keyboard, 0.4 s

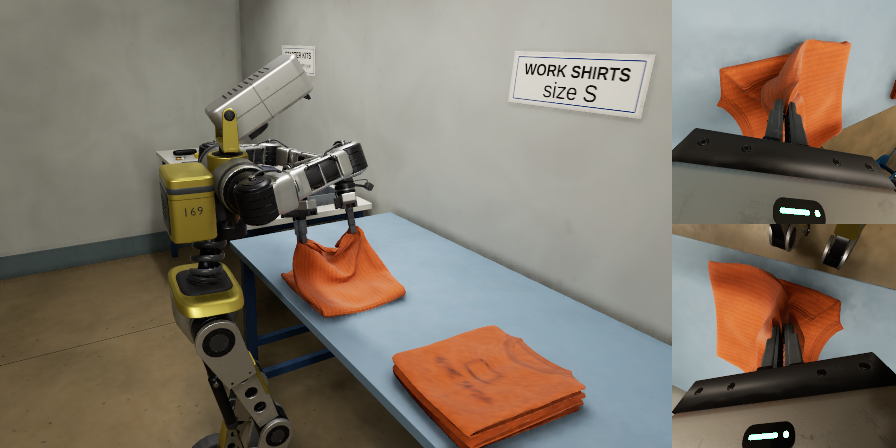R -94 570 1419, 13 96 -25, -81 25 52, 5. L 68 569 1514, 20 93 -30, 9 -32 -94, 5. Base. Camera 724, 1 34 94, 100 -2 0

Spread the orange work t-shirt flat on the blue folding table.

R> a5 f40 w9 k2 q4 x2 L> a5 f41 w9 k1 e3 l2 z2
